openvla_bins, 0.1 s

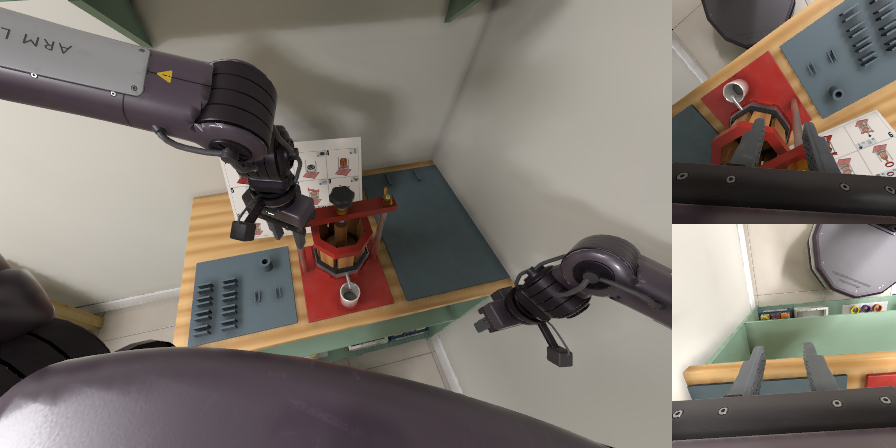R 350 228 574, 0 58 82, -97 18 -13, 40. L -92 27 498, 2 58 82, -91 -34 26, 40. Base. Head 11 54. Camera 729, 0 -58 -82

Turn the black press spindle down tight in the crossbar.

128 128 128 128 128 128 93 118 136 132 128 128 128 92 128 128 128 128 128
